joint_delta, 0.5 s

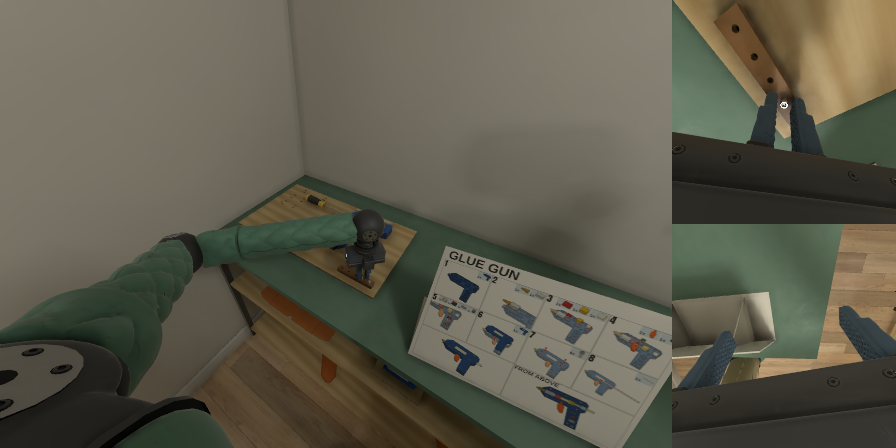R joints 101 81 -89 110 -84 100 -150, 645 -560 1168, 0 0 -100, 0 -100 0, 110. L joints 50 40 -67 117 62 -98 99, 637 117 842, 0 0 -100, 52 -86 0, 15. Torso joints 711. Base. Head 20 40. Camera 141 25 1479, 71 26 -65, 34 -94 0

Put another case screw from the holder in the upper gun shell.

L500499500498501499499490
